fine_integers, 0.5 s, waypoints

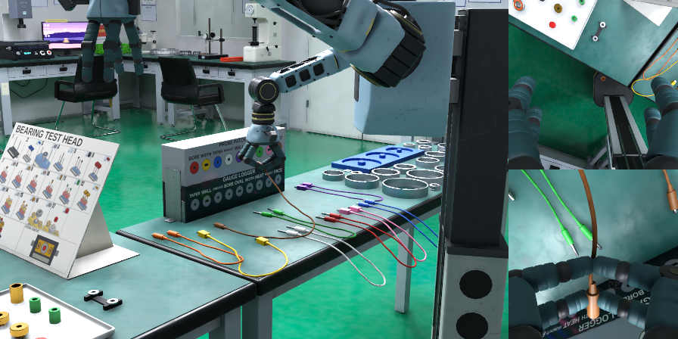R 383 -387 123, 1 1 -100, 87 50 1, 0, tips 19 -6 108, 19 6 108, -19 10 107, -19 -11 107. L 521 226 443, 0 0 -100, 0 -100 0, 112, tips 19 66 131, 19 -66 131, -19 -66 131, -19 66 131. Base. Camera 69 1251 538, 19 -95 -24, -98 -20 0
38271,-38740,12292,15715,27154,151,0,1857,-583,10818,1857,621,10817,-1857,1032,10674,-1857,-1130,10731,52149,22614,44266,31414,20,-44,11170,1859,6610,13104,1857,-6607,13104,-1857,-6608,13104,-1857,6614,13101,0,0,0

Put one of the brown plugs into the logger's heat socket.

35831,-50418,8282,10486,29441,-72,0,1857,546,9831,1857,-1065,9232,-1857,-528,9364,-1857,505,9351,52192,22650,44235,31418,19,-36,11170,1859,6610,13104,1857,-6607,13105,-1857,-6607,13104,-1857,6614,13101,-5,4,3
